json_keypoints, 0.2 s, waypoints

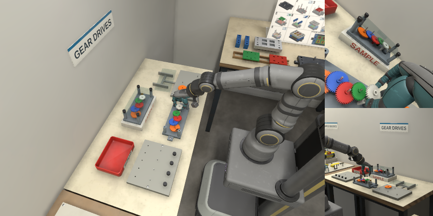R 445 -36 80, 0 0 -100, 97 -25 0, 13, tips 13 21 104, 13 56 105, 5 37 54. Base. Camera 317 586 791, 21 -62 -75, -95 -31 -1
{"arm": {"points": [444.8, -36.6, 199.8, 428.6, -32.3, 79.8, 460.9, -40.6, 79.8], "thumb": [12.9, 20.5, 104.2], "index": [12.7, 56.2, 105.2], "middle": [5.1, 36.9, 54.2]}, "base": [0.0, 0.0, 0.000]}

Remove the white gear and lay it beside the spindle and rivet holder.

{"arm": {"points": [452.7, 7.3, 207.0, 442.7, 9.8, 87.1, 462.4, 4.8, 87.0], "thumb": [14.0, 36.3, 99.5], "index": [15.0, 41.3, 100.7], "middle": [5.1, 37.4, 53.1]}}
